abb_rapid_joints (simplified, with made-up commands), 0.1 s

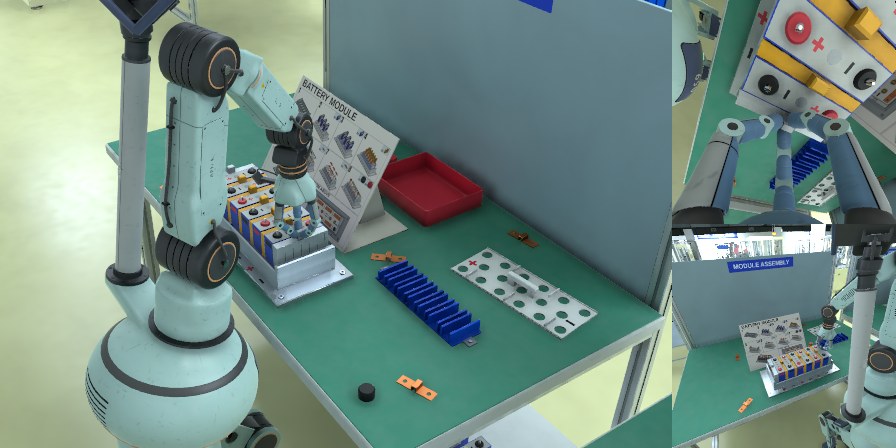R joints -23 -11 142 -10 39 30, 234 96 134, 5 -2 -100, 100 1 5, 8, tips 0 -10 144, 11 7 145, -11 6 145. Torso joints 206. Base. Camera -502 -1191 1153, 45 70 -56, 84 -54 0
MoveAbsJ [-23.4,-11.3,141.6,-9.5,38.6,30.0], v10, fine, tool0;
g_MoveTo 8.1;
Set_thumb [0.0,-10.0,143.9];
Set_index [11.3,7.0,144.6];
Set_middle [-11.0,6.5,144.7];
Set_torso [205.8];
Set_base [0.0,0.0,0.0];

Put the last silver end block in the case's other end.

MoveAbsJ [-22.9,-10.9,141.0,-8.7,39.0,28.9], v40, fine, tool0;
g_MoveTo 0.0;
Set_thumb [0.0,-4.0,140.1];
Set_index [-6.7,1.9,134.6];
Set_middle [8.0,0.4,133.7];
Set_base [0.0,0.2,0.0];
